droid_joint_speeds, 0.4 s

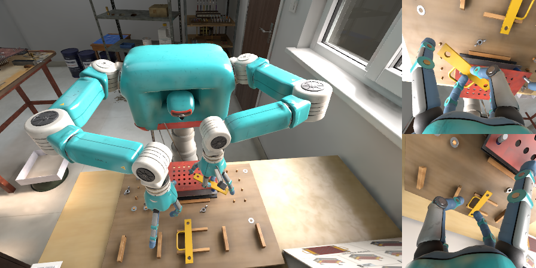R joints 88 32 -71 83 87 -90 -4, 505 -71 137, 5 0 -100, 31 95 1, 29, tips 0 -21 123, 95 0 109, 0 21 123, -91 0 113. L joints 93 40 -81 105 -86 82 45, 418 79 135, 1 -1 -100, 79 -61 1, 10, tips 0 12 121, 77 0 121, 0 -11 121, -75 0 122. Torso joints 378. Base. Camera 767 -1 671, -73 10 -67, 12 99 1

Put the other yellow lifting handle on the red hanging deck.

[0.07, -0.63, -0.08, -1.04, -0.12, 0.16, -0.99, 0.77, 0.000, 0.000, 0.000, 0.000, 0.000, 0.000, 0.000, 0.000, 0.000, 0.003, 0.000, 0.002, -0.04, 0.15, 0.07, 0.54, -0.05, 0.04, -1.31, 1.00, 0.000, 0.000, 0.000, 0.000, 0.000, 0.000, 0.000, 0.000, 0.000, 0.000, 0.000, 0.000, 0.000, 0.000, 0.000, 0.000]
